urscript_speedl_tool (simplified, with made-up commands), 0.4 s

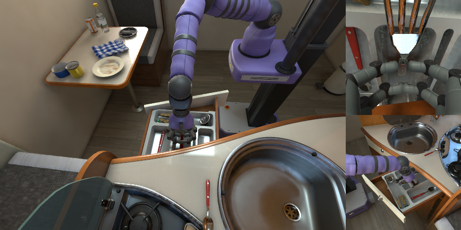R -3 599 284, -1 96 -27, 100 0 -4, 10, tips 19 -13 130, 18 13 130, -18 5 129, -18 -6 130. Camera 1426, -6 82 57, 100 7 0

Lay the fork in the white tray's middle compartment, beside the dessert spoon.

speedl(in_tool([-0.016, -0.002, 0.014, 0.00, 0.00, 0.00]), a=5)
rq_move(255)
set_thumb([0.000, -0.018, 0.011])
set_index([-0.003, 0.025, 0.012])
set_middle([0.000, 0.024, 0.014])
set_ring([0.000, -0.024, 0.014])
